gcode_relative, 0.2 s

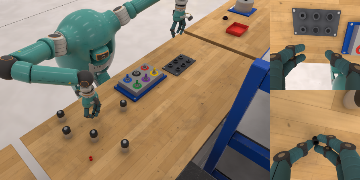R 438 -295 906, 0 0 -100, -28 96 0, 2, tips 0 -11 144, 12 12 146, -12 5 144. L 419 374 1071, -1 0 -100, 3 -100 0, 40, tips 0 29 145, 12 -28 147, -12 -27 146. Base. Camera 1052 -603 1700, -52 50 -70, 71 71 -2

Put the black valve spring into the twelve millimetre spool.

T1 G91 G1 X-7.6 Y46.6 Z12.9 A0.0 B0.0 C0.0 S0.0
T2 G91 G1 X0.0 Y0.0 Z0.0 A0.0 B0.0 C0.0 S39.9
